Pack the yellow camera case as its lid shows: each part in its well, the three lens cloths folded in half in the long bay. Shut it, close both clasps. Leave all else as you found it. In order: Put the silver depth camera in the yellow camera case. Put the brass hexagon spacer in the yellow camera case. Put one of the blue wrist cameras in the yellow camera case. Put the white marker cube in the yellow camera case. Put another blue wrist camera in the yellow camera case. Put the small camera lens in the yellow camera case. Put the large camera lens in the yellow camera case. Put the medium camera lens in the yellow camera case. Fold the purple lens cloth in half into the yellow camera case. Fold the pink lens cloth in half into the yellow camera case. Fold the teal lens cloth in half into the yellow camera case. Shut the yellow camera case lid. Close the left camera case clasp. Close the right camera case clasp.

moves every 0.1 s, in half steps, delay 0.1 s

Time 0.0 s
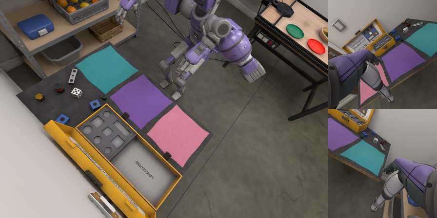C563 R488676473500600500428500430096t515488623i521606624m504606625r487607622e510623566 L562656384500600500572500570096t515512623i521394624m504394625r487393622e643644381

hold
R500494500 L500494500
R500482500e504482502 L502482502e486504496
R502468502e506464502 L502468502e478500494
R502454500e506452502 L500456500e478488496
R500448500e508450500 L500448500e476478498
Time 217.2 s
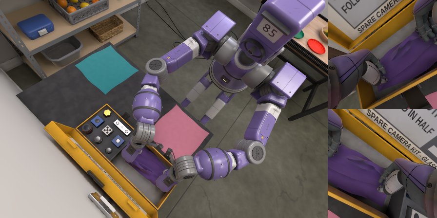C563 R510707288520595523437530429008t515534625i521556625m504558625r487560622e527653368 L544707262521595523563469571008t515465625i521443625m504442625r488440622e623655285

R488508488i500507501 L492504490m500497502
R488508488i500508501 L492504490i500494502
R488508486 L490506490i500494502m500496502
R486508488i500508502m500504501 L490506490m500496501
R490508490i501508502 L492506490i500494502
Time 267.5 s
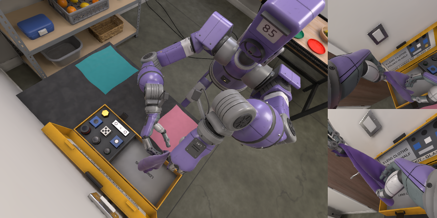C563 R533657284563531429424506435032t515524624i521570626m504570625r488571622e523678401 L533620271500600500565500576000t514457624i522451625m505450625r487453622e615608292

hold
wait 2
Rt500504500i500494500m500495500r500495500
hold
Rt500504500i500494500m500495500r500495500
Rt500504500i500494500m500495500r500495500
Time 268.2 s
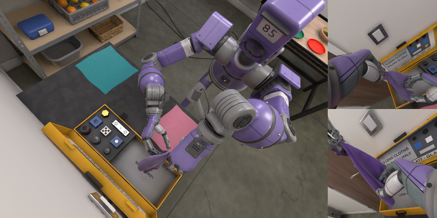C563 R534657284563531429424506435023t515527624i521565626m504566625r488566622e524679400 L533620272500600500565500576000t514457624i522451625m505450625r487453622e615608292

R500500498i500494500m500495500r500495500
Rt500504500i500494500m500495500r500495500
R500500500t500504500i500494500m500495500r500495500
Rt500504500i500494500m500495500r500495500
Rt500504500i500494500m500495500r500495500
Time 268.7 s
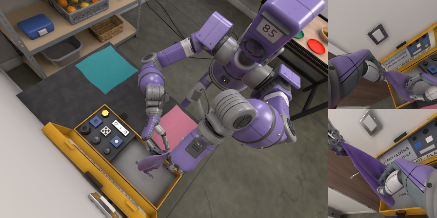C563 R533657284563531429424506435009t515533624i521556626m504558626r488558622e524679400 L533620271500600500565500576000t514457624i522451625m505450625r487453622e615608292

Rt500504500i500493499m500495500r500495500
Rt500504500i500493499m500495500r500495500
Rt500504500m500494500r500495500
Rt500505500i500496499m500494500r500495500
Rt500506500m500495500r500495500
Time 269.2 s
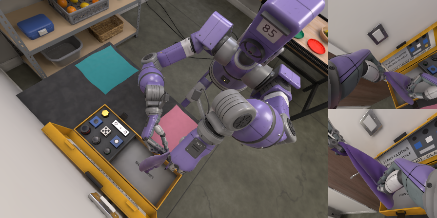C563 R533657284563531429424506435000t515536625i521549625m504550626r488551622e524679400 L533620272500600500565500576000t514457624i522451625m505450625r487453622e615608292

Rt500507499
Rt500508499m500498499
Rt501515495i498491496m500495497
Rt503526489i497484493m501492495
Rt504535482i497478490m501489494
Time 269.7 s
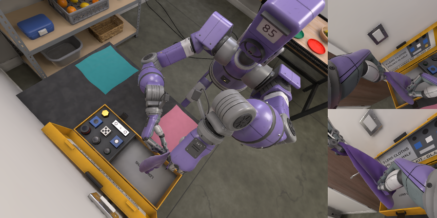C563 R533657284563531429424506435000t515540625i522550625m504547625r488547622e524679400 L533620272500600500565500576000t514457624i522451625m505450625r487453622e615608292

hold
Rt504531484
hold
R500502498
hold
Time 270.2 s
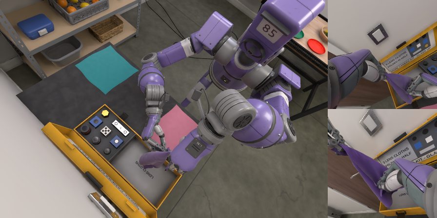C563 R534658284563531429424506435000t513543624i521547624m506550627r488547622e524679400 L533620272500600500565500576000t514457624i522451625m505450625r487453622e615608292

R500500498
hold
R500500498
hold
hold
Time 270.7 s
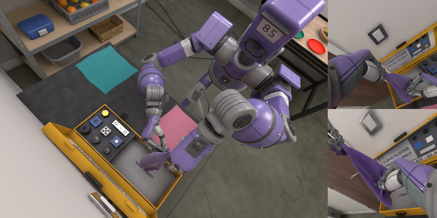C563 R534658283563531429424506435000t513543624i521547624m506550627r488547622e524679399 L533620271500600500565500576000t514457624i522451625m505450625r487453622e615608292

hold
hold
hold
hold
hold
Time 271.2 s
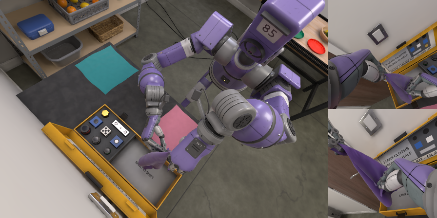C563 R534658283563531429424506435000t513543624i521547624m506550627r488547622e524679399 L533620271500600500565500576000t514457624i522451625m505450625r487453622e615608292

hold
hold
hold
hold
hold
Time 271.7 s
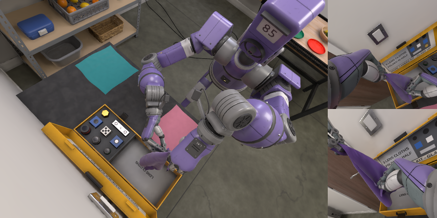C563 R534658283563531429424506435000t513543624i521547624m506550627r488547622e524679399 L533620272500600500565500576000t514457624i522451625m505450625r487453622e615608292

hold
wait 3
R496496502502498504500 L502500498
R492492506506498508500 L504502498500500502500
R488488510510496512500 L508506496502500502500
R486486512512496514500 L510506496502500502500
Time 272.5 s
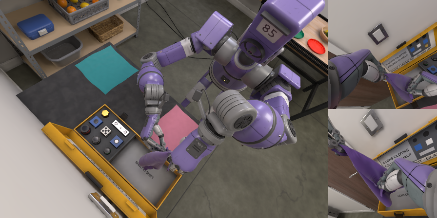C563 R532656284563537431425505434000t513543624i521547625m506550627r488547622e522676399 L534621271499600500565500576000t514457624i522451625m505450625r487453622e616609291

R482482512514496516500 L512506496502500502500
R480480514516494520500 L512508496502502502500
R480480516516494520500 L514510494504500502500
R480478516516494520500 L512510496504500504500
R480478514516494520500 L512508496
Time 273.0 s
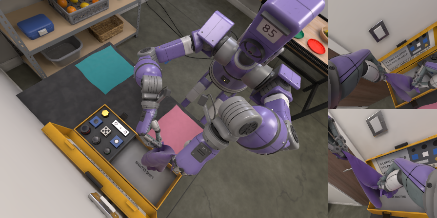C563 R527652289558556441428501431000t513543624i521547624m506550627r488547622e517665399 L537623270497600503565500576000t513457624i522451625m505450625r487453622e621612287

R482480512516494520500 L512508496502500502500
R484478512518496520500 L512508496504500502500
R486476510518496518500m499487492 L512508498504500504500
R490474508518496518500 L512508498
R490474506518496520500 L512510498502500502500
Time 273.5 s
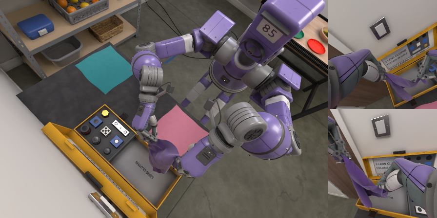C563 R522647292549574453431500428000t512543624i521546624m504550627r488547622e514654395 L540625269494600505565500576000t513457624i522451625m505450625r487453622e625615284

R492474506516496520500 L512510498504502502500
R492476506516496518500 L512510498504500504500
R492474504518496518500 L510510498502500504500
R492472504518496518500 L510510498502500502500
R492474504518496518500 L510510500504500502500
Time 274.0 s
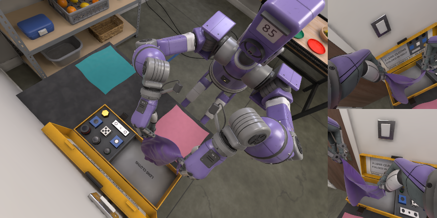C563 R520641294537586466433500425000t512543624i521546624m504550627r488547622e514645390 L543627269491599507566500575000t513457624i522451625m505450625r487453622e628618281

R494476504518496520500 L512510500
R498476502516498520500 L512510498502500504500
R498476500516500520500 L510510500502500504500
R500476498516500518500 L510510500504500504500
R500478500516500516500 L508510502
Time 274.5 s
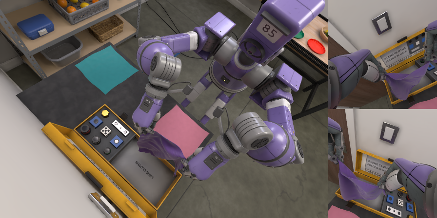C563 R518634295520596482435500424000t512543624i521546624m504550627r488547622e516632383 L546630269488599510566500575000t513457624i522451625m505450625r487453622e633622279

R500484500512500514500 L508508500502500502500
R500488500508500510500 L506506500
L502502500
hold
hold
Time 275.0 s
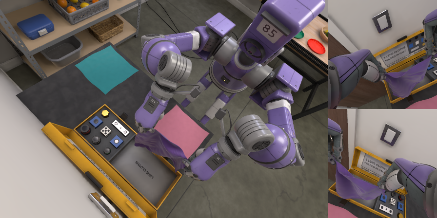C563 R518632295513598489435500424000t512543624i521546624m504550627r488547622e518628380 L547632269487599511566500575000t513457624i522451625m505450625r487453622e634623278

hold
hold
hold
hold
hold
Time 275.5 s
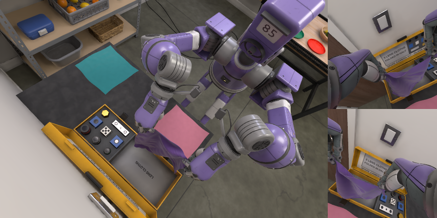C563 R518632295513598489435500424000t512543624i521546624m504550627r488547622e518628380 L547632269487599511566500575000t513457624i522451625m505450625r487453622e634623278

hold
hold
hold
hold
hold
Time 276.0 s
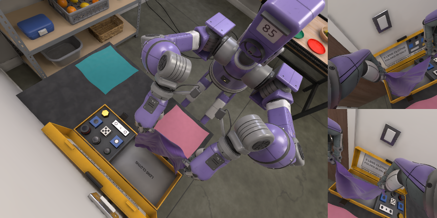C563 R518632295513598489435500424000t512543624i521546624m504550627r488547622e518628380 L547632269487599511566500575000t513457624i522451625m505450625r487453622e634623278

hold
hold
hold
hold
hold
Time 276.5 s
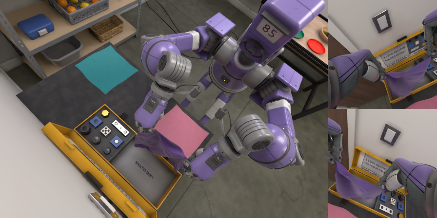C563 R518632295513598489435500424000t512543624i521546624m504550627r488547622e518628380 L547632269487599511566500575000t513457624i522451625m505450625r487453622e634623278

hold
hold
R502500504 L504500504
R508500510 L510500510
R514502518502500502500 L516502516e516498494
R518502522 L520502520500500498500e516494496
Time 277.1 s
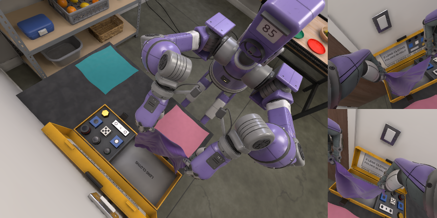C563 R519632297513599489435500424000t512543624i521546624m504550627r488547622e517628381 L548632271487599511566500575000t513457624i522451625m505450625r487453622e636623277

R520502526502502502500e492500518 L522502524
R522504528 L522504526498500498500
R522496528500500502500 L524496526498500498500
R522504528502500502500 L524502526
R522504528 L524504526500500498500
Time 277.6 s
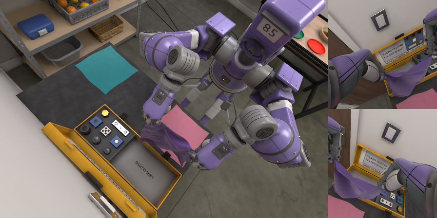C563 R524632304511599490434499425000t512543624i521546624m504550627r488547622e515629386 L555632277489599510566500575000t513457624i522451625m505450625r487453622e640623276

R522506526504500502500e494490518 L524506526498500498500
R520508526e492484526 L524508524
R520510526502500502500e494490520 L522510524498500496500
R518514524502500502500e494502518 L522514522
R516518520e496494516 L518518520498500496500
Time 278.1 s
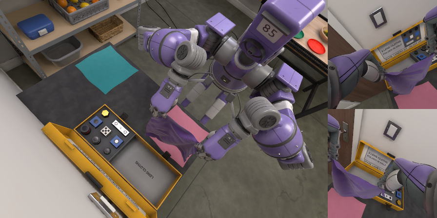C563 R530635311509599491434499425000t512543624i521546624m504550627r488547622e513628391 L561634284491599508566500575000t513457624i522451625m505450625r487453622e644624275

R514520516502500502500e494494522 L514522514
R510524512e496498516 L510526510
R504526506502500500500 L506524506500500498500
R500528502 L502526502
R498522498 L498522498
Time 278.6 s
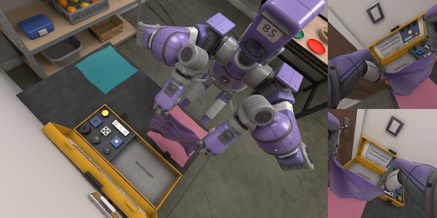C563 R532641314508599493434500425000t511543624i521546624m504550627r488547622e512629395 L564640287492599507566500575000t513457624i522451625m505450625r487453622e646627274

R498514498 L498516498
R500508498
R500504500 L500502500
hold
hold
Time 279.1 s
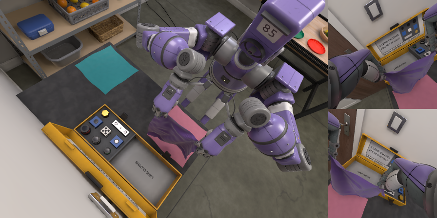C563 R532644314508599493434500425000t511543624i521546624m504550627r488547622e512630395 L564643287492599507566500575000t513457624i522451625m505450625r487453622e646629274

hold
hold
R500498500
hold
hold
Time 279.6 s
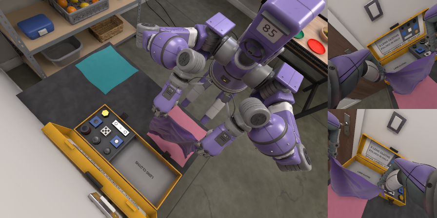C563 R532643314508599493434500425000t511543624i521546624m504550627r488547622e512630395 L564643287492599507566499575000t513457624i522451625m505450625r487453622e646629274

hold
hold
hold
hold
hold
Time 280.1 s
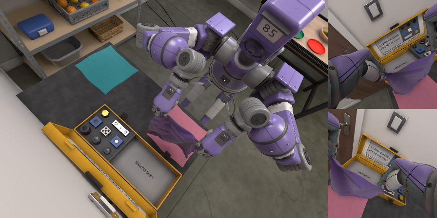C563 R532643314508599493434500425000t511543624i521546624m504550627r488547622e512630395 L564643287492599507566499575000t513457624i522451625m505450625r487453622e646629274

hold
hold
hold
hold
hold
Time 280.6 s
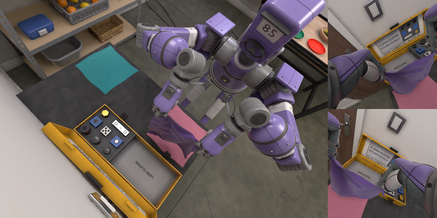C563 R532643314508599493434500425000t511543624i521546624m504550627r488547622e512630395 L564643287492599507566499575000t513457624i522451625m505450625r487453622e646629274

hold
R500494498 L500494498
R498486498 L498488498
R498476496500498500500 L498478496
R496472494 L496472494498500500500
R494468492 L494468490
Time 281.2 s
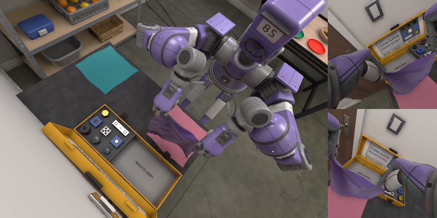C563 R532641313508599493434500425000t511543624i521546624m504550627r488547622e512628394 L563641286492599507566499575000t513457624i522451625m505450625r487453622e645627274

R490470490 L490470488
R484478484 L486478482
R480484478 L480486476
R476490474 L478492472
R474492474 L476492472
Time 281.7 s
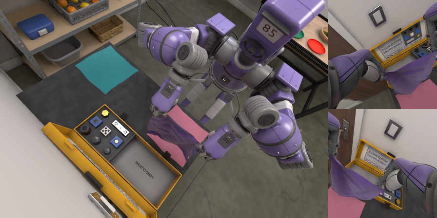C563 R528634309508599493435500424000t511543624i521546624m504550627r488547622e514624390 L560634281493599507566500575000t513457624i522451625m505450625r487453622e641624276

R476494474 L476494472
R476496474500500502500 L478496472
R476500472 L476500472e492494504
R476504472 L476502472
R476504472 L476504472
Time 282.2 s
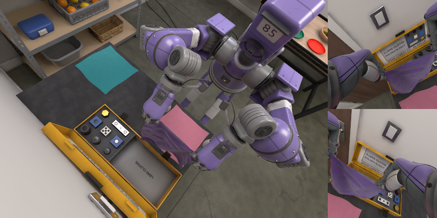C563 R521633302508600494435500424000t511543624i521546624m504550627r488547622e516624385 L553633274493599507566500575000t513457624i522451625m505450625r487453622e637622277

R476506472 L476506474
R478510476e506498488 L478510476
R480514478e504498492 L482514478
R486522484 L486524484
R490530490 L490532490498500502500
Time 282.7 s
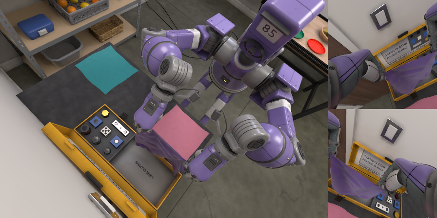C563 R515635295508600494435500424000t511543624i521546624m504550627r488547622e517624382 L548635267493599507566500575000t513457624i522451625m505450625r487453622e634624278

R494536494 L494536494
R496536496 L496536496
R498536498498500500500 L498536496
R498538498498500502500 L498538496498500502500
R496536496498500502500 L496534494
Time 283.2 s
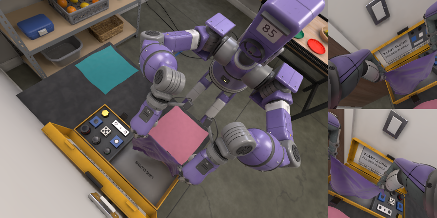C563 R514645294507599493435499424000t511543624i521546624m504550627r488547622e516630384 L546645265492599506566501575000t513457624i522451625m505450625r487453622e635630277

R492532492498500502500 L494532492498500502500
R486528486498500502500 L488528486
R484526482498500502500 L484526482498498502500
R482526478498500502500 L480524480e496504502
R482524480498500502500 L482524480498500502500e496506502
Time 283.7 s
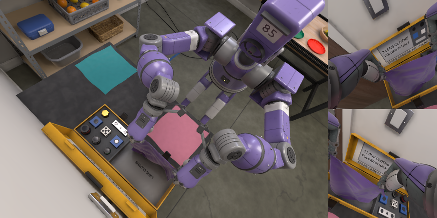C563 R511652291506599491435497424000t511543624i521546624m504550627r488547622e516634383 L544653262490599504565503576000t513457624i522451625m505450625r487453622e635633277

R484526480498500502500 L484524480496500504500
R482526480496500502500 L484528480
R482530480496500502500 L482530480498500502500
R482528482 L482528480498500502500
R484528482498500502500 L484528482498500502500
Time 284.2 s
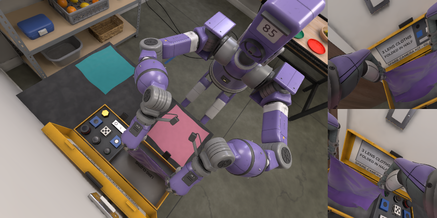C563 R506660285504599489435494424000t511543624i521546624m504550627r488547622e517638380 L538660256488599502565506576000t513457624i522451625m505450625r487453622e632637278

R486526482498500504500 L484526482496500502500
R484528482498500504500 L484526482
R482528480 L484528482498500502500
R484528480496500502500 L484528480498500504500
R484528482 L484528480
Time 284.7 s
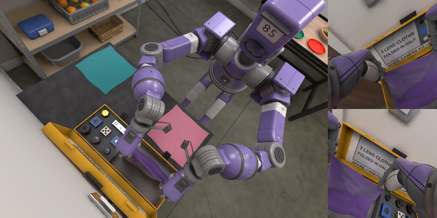C563 R502668279502599487435492424000t511543624i521546624m504550627r488547622e519641377 L534668252486599500565509575000t513457624i522451625m505450625r487453622e630641279

R484528482498500502500e506504490 L484526482496500502500
R484526482498500502500 L482528482496500502500
R484526482496500502500 L484528482
R484528482496500502500 L484528482498500502500
R484526482498500504500 L484526484496500504500
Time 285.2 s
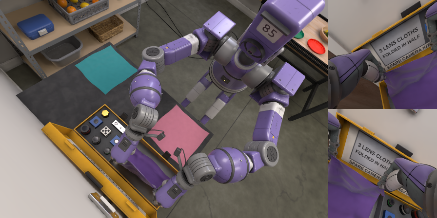C563 R498674275501599485435489424000t511543624i521546624m504550627r488547622e521643375 L530674247485599498565511575000t513457624i522451625m505450625r487453622e626643280

R488524486498500504500 L488524484
R490520490 L492520488
R492514492 L492514494498500502500
R496508496
L500502498
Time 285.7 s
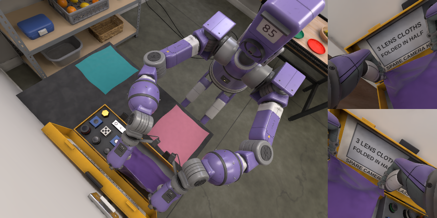C563 R495680271499599484436487425000t511543624i521546624m504550627r488547622e523645372 L527680243483598496565514575000t513457624i522451625m505450625r487453622e624646282

hold
hold
R504502504 L504502504502500498500
R508506508502502498500 L508506508502500496500
R512510512506502496500 L512510512504500494500e508496496
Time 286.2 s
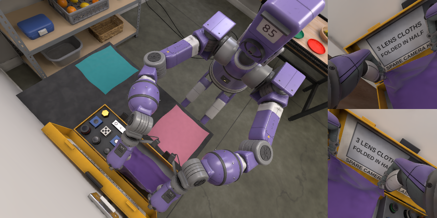C563 R495681272499599483436487425000t511543624i521546624m504550627r488547622e523646373 L527681244484599497565513575000t513457624i522451625m505450625r487453622e624646282

R518514516508500494500 L516514516506498492500
R520516518510500492500 L518514520508498490500
R520518520510502492500 L518516522508500490500
R520518522510500494500 L520518520510500490500
R518520520510500494500 L520520518508500490500
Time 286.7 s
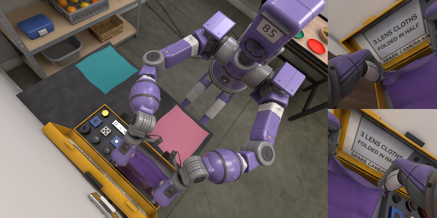C563 R500685277505600491434496425000t511543624i521546624m504550627r488547622e522647375 L532685249491600503565504576000t513457624i522451625m505450625r487453622e626646281

R518520520510500492500 L518522518508500490500
R520522520510500492500 L516522520508500490500
R518522520512500494500 L516522520510500490500
R518522518512500494500 L516522518510500490500
R518524516512500492500 L518524516510500490500
